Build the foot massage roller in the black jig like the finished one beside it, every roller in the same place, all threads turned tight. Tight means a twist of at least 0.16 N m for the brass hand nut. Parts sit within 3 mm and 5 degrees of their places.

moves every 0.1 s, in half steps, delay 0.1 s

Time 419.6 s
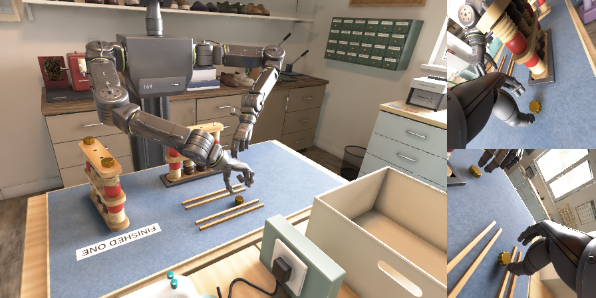C527 R519614413528595487584483551045t513510604i520568606m505568605r492534556l482533550e422560434 L520614471500600500539500592045t512489604i520432605m505432605r491466555l482467550e557536553

R493498500
hold
hold
hold
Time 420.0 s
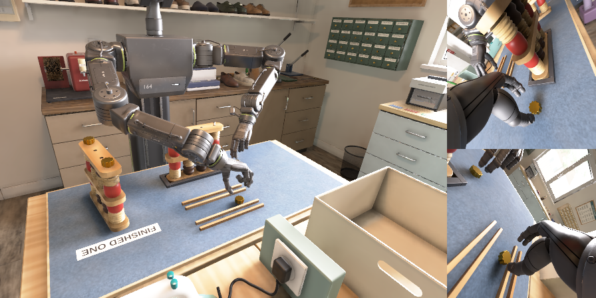C527 R518614413528595487584483551045t513510604i520568606m505568605r492534556l482533550e421560434 L520614471500600500539500592045t512489604i520432605m505432605r491466555l482467550e557536552

R497514501t500505500i500496500m500496500 L497516501t500495500i500504500m500504500
R499530497i500495500m500495500 L496532500i500505500m500505500
R499542497t500505500i500495500m500495500 L497544498t500495500i500505500
R499544495t500504500i500494500m500495500 L499544497t500496500i500505500m500504500
R499536497t500504500i500494500m500495500 L498536499500500500500t500496500i500505500m500504500
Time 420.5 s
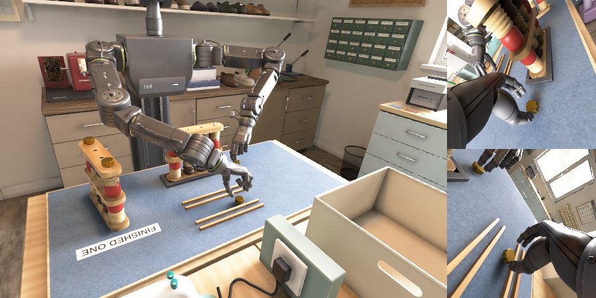C527 R519618413528595487584482551036t513515604i520563606m505564605r492534556l482533550e423563435 L520618471500600500539500592036t512485604i520436605m505437605r491466555l482467550e557538551

R497524498t499504500i500493500m500495500 L497524501t500496500i500505500m500504500
R497512501t499504500i500493500m500495500 Lt500496500i500505500m500504500
Rt500504500i500493499m500495500 Lt500501500i500505500m500504500
Rt500499500i500498499m500498500 Li500505500m500504500
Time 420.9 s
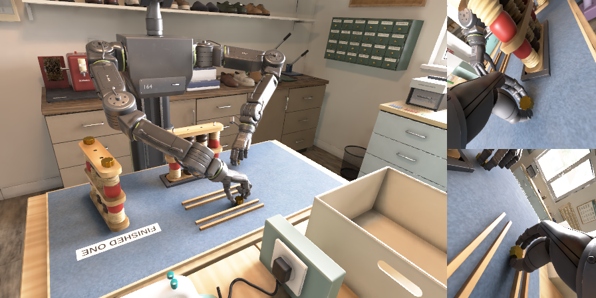C527 R519623412528595487584482551025t512519605i520556606m505557605r492534556l482533550e426565438 L520624471500600500539500592026t512481605i520443605m505442605r491466555l482467550e557541549

Rt501511497i499493498m500496498r500500499l500500499 Li500501500m500504500
Rt503524492i498488496m500491496r500500497l500500498 Li500499500m500504500
R496494502t504532487i497484494m500487494 L497496501m500504500
R496478502t503529488r500500497l501500498 L497484501t500498500i500501500m501500500
